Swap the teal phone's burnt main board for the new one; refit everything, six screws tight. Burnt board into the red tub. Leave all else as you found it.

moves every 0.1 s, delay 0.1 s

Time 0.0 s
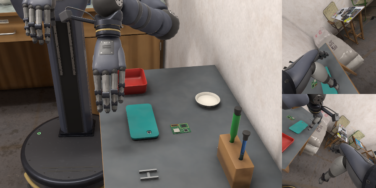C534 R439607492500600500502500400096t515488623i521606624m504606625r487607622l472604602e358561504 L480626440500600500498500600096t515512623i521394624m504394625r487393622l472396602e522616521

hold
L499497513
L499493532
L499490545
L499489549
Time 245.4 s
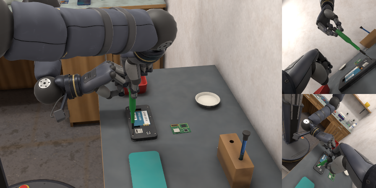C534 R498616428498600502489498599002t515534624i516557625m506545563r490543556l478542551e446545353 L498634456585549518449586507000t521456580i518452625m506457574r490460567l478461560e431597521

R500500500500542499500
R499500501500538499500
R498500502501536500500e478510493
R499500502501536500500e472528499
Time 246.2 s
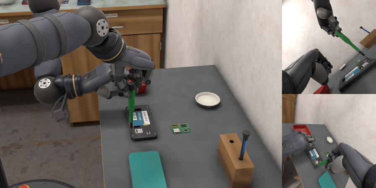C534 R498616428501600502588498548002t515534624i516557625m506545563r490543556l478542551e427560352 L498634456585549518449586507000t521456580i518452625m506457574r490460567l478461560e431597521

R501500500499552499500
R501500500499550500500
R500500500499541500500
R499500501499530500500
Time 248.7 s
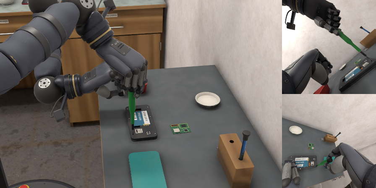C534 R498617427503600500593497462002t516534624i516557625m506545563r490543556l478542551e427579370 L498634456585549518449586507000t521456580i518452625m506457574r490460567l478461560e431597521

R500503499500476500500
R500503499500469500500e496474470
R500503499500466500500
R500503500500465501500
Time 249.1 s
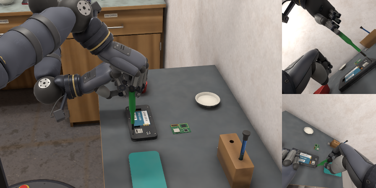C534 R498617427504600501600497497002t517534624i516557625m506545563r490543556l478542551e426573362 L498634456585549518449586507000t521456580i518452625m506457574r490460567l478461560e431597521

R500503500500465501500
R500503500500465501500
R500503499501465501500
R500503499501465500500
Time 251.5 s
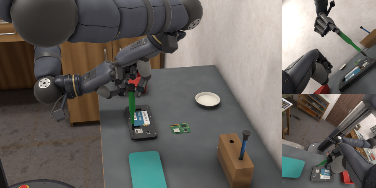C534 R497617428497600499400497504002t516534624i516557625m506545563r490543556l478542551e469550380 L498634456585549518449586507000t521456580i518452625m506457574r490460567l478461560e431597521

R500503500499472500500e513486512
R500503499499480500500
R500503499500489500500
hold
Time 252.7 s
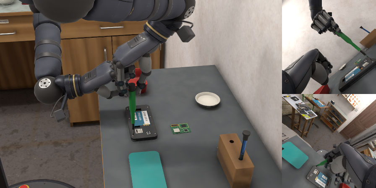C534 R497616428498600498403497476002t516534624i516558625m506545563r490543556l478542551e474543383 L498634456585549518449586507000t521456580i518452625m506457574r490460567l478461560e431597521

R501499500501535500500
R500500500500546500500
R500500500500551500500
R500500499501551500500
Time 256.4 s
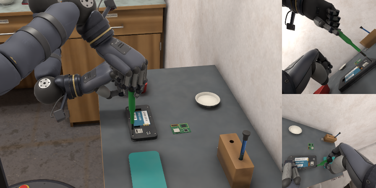C534 R498617427503600499591497459002t516534624i516557625m506545563r490543556l478542551e427582373 L498634456585549518449586507000t521456580i518452625m506457574r490460567l478461560e431597521

hold
hold
R500498500
R500497500
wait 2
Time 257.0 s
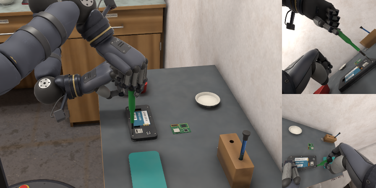C534 R498616427503600499591497459002t516534624i516557625m506545563r490543556l478542551e427581373 L498634456585549518449586507000t521456580i518452625m506457574r490460567l478461560e431597521

hold
R500501500
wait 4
R500501501
hold
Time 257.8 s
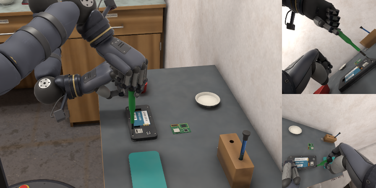C534 R498617427503600499591497459002t516534624i516557625m506545563r490543556l478542551e427581373 L498634456585549518449586507000t521456580i518452625m506457574r490460567l478461560e431597521

R500501500
hold
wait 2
R500498500
R500497500
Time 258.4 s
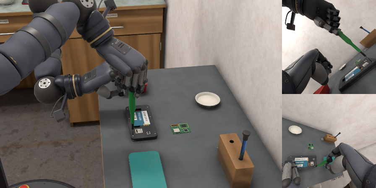C534 R498617427503600499591497459002t516534624i516557625m506545563r490543556l478542551e427582373 L498634456585549518449586507000t521456580i518452625m506457574r490460567l478461560e431597521

hold
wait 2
R500500500
R500501500
hold
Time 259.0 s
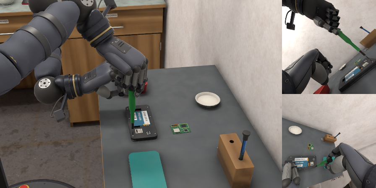C534 R498616427503600499591497459002t516534624i516557625m506545563r490543556l478542551e427581373 L498634456585549518449586507000t521456580i518452625m506457574r490460567l478461560e431597521

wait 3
R500501501
hold
R500501500
hold
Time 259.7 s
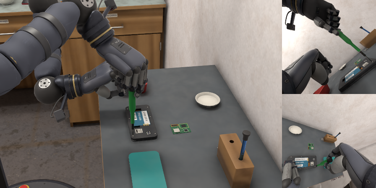C534 R498617427503600499591497459002t516534624i516557625m506545563r490543556l478542551e427582373 L498634456585549518449586507000t521456580i518452625m506457574r490460567l478461560e431597521

hold
hold
R500498500
R500497500
R500497500
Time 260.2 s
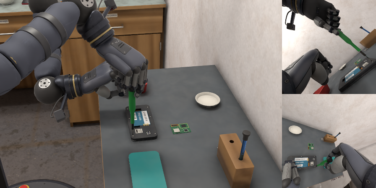C534 R498616427503600499591497459002t516534624i516557625m506545563r490543556l478542551e427582373 L498634456585549518449586507000t521456580i518452625m506457574r490460567l478461560e431597521

hold
R500500500
R500501500
hold
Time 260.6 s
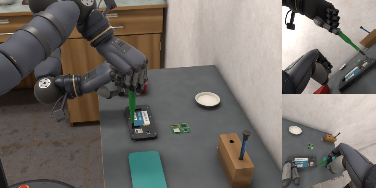C534 R498616427503600499591497459002t516534624i516557625m506545563r490543556l478542551e427582373 L498634456585549518449586507000t521456580i518452625m506457574r490460567l478461560e431597521

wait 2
R500501501
hold
R500501500t502527488i506471485
R500501500
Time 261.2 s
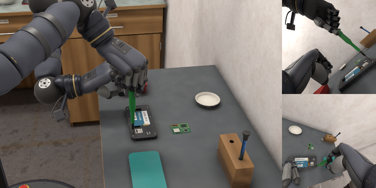C534 R498617427503600499591497459002t516534624i516557625m506545563r490543556l478542551e427582373 L498634456585549518449586507000t521456580i518452625m506457574r490460567l478461560e431597521

hold
hold
hold
R499498500
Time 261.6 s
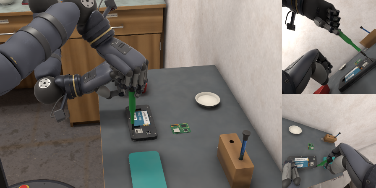C534 R498617427503600499591497459002t514534624i516557625m506545563r490543556l478542551e427582373 L498634456585549518449586507000t521456580i518452625m506457574r490460567l478461560e431597521

R499497500
R500497500
hold
R501500501
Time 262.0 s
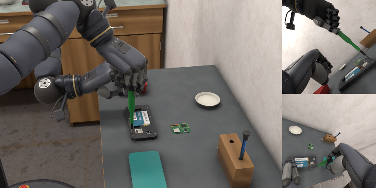C534 R498616427503600499591497459002t514534624i516557625m506545563r490543556l478542551e427582373 L498634456585549518449586507000t521456580i518452625m506457574r490460567l478461560e431597521

R500501501
R500501500
Rt505528489i506472486
hold
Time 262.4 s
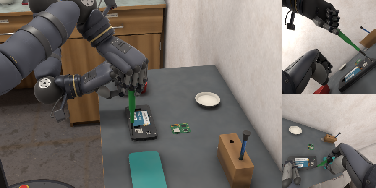C534 R498616428503600499591497459002t514534624i516557625m506545563r490543556l478542551e427582373 L498634456585549518449586507000t521456580i518452625m506457574r490460567l478461560e431597521

hold
R500501501
R501501501
R501501501
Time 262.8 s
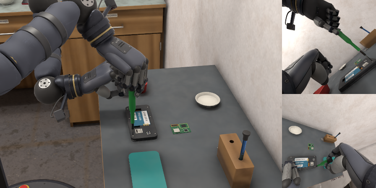C534 R498617428503600499591497459002t514534624i516557625m506545563r490543556l478542551e427582373 L498634456585549518449586507000t521456580i518452625m506457574r490460567l478461560e431597521

R500501500
hold
hold
hold
R500499500
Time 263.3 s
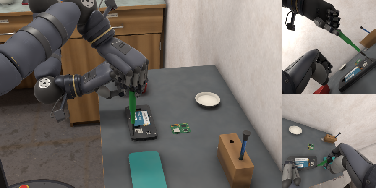C534 R498617428503600499591497459002t514534624i516557625m506545563r490543556l478542551e427582373 L498634456585549518449586507000t521456580i518452625m506457574r490460567l478461560e431597521

R500497500
R500497500
R499498500
R499500500
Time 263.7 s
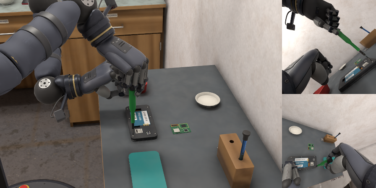C534 R498616428503600499591497459002t514533624i516557625m506545563r490543556l478542551e427582373 L498634456585549518449586507000t521456580i518452625m506457574r490460567l478461560e431597521

R499501500t506528488
hold
hold
hold
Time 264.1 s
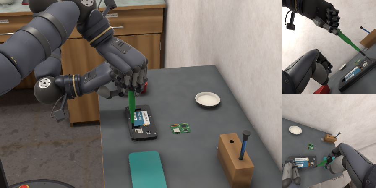C534 R498616428503600499591497459003t515533624i516557625m506545563r490543556l478542551e427582373 L498634456585549518449586507000t521456580i518452625m506457574r490460567l478461560e431597521

R500501501
hold
R500501500
R500501500
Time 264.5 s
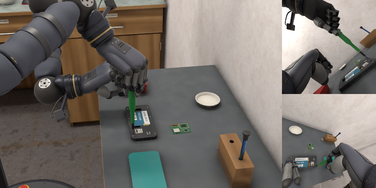C534 R498617428503600499591497459003t516533624i516557625m506545563r490543556l478542551e427582373 L498634456585549518449586507000t521456580i518452625m506457574r490460567l478461560e431597521

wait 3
R500499500
R500497500
R500497500
hold
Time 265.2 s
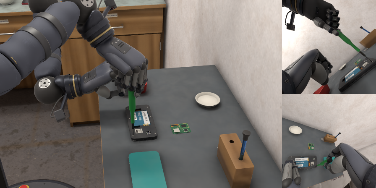C534 R498616428503600499591497459003t516533624i516557625m506545563r490543556l478542551e427582373 L498634456585549518449586507000t521456580i518452625m506457574r490460567l478461560e431597521

R499500500
R499501500
hold
hold
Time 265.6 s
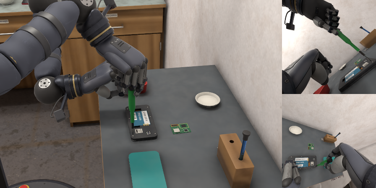C534 R498616428503600499591497459003t516533624i516557625m506545563r490543556l478542551e426582373 L498634456585549518449586507000t521456580i518452625m506457574r490460567l478461560e431597521

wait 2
R500501499
hold
R500501500
R500501501
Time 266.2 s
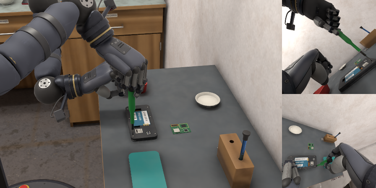C534 R498617427503600499591497459003t516533624i516557625m506545563r490543556l478542551e426582373 L498634456585549518449586507000t521456580i518452625m506457574r490460567l478461560e431597521

hold
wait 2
R500499500
R500497500
R500497500
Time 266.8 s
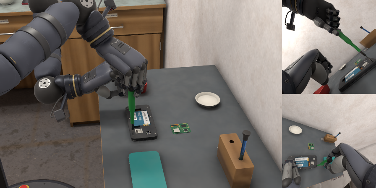C534 R497617428503600499591497459003t516533624i516557625m506545563r490543556l478542551e426582373 L498634456585549518449586507000t521456580i518452625m506457574r490460567l478461560e431597521

hold
R500500500
R500501500
hold
hold
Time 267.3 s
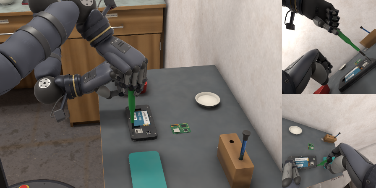C534 R498616428503600499591497459003t516533624i516557625m506545563r490543556l478542551e426582373 L498634456585549518449586507000t521456580i518452625m506457574r490460567l478461560e431597521

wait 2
R500501500
hold
R500501500
R500501500
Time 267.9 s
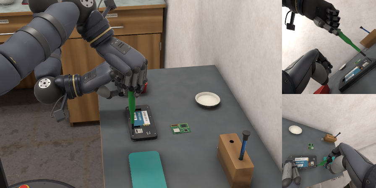C534 R498617427503600499591497459003t516533624i516557625m506545563r490543556l478542551e426582373 L498634456585549518449586507000t521456580i518452625m506457574r490460567l478461560e431597521

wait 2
R499501500
R499502500
R500503500
R500503500500499500500
R499503500500493500500
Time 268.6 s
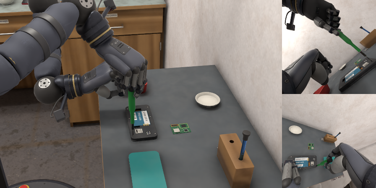C534 R498617428504600499591496459002t516534624i516557625m506545563r490543556l478542551e426582373 L498634456585549518449586507000t521456580i518452625m506457574r490460567l478461560e431597521

R499503500500486500500e498488483
R500503499500477501500
R500503499500470501500
R500503499500466500500
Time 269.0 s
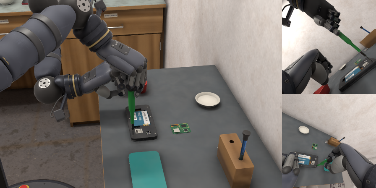C534 R498617428503600499598497483002t516534624i516557625m506545563r490543556l478542551e425577367 L498634456585549518449586507000t521456580i518452625m506457574r490460567l478461560e431597521

R499503499500466500500t503528488
R499503499500466501500
R500503499500466501500
R500504499501466500500
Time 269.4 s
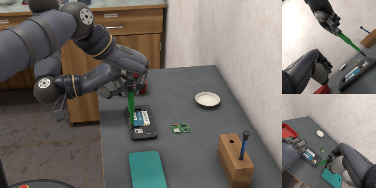C534 R497617428503600500595497532002t516534624i516557625m506545563r490543556l478542551e424566356 L498634456585549518449586507000t521456580i518452625m506457574r490460567l478461560e431597521

R500504498501466500500
R500503498500466501500
R501503498500466501500
R501504498500466500500
